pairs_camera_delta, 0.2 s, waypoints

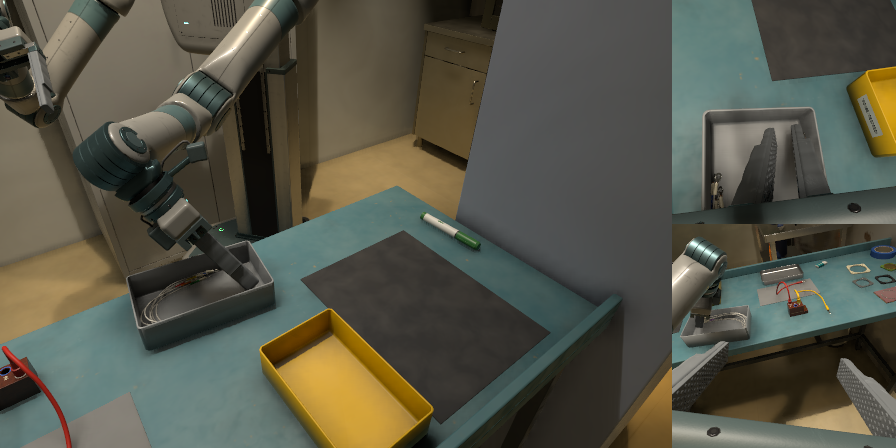R -553 -176 710, 40 86 -31, -92 37 -14, 128. L -143 86 677, 57 67 48, 47 21 -86, 18. Camera 505, 2 -81 -58

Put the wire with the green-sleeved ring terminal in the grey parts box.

R: position x=+0 y=+0 z=+0 rotation rx=+0.0 ry=-0.1 rz=+0.0 | L: position x=-10 y=-37 z=-27 rotation rx=+4.2 ry=-1.1 rz=+2.1 grip=+1
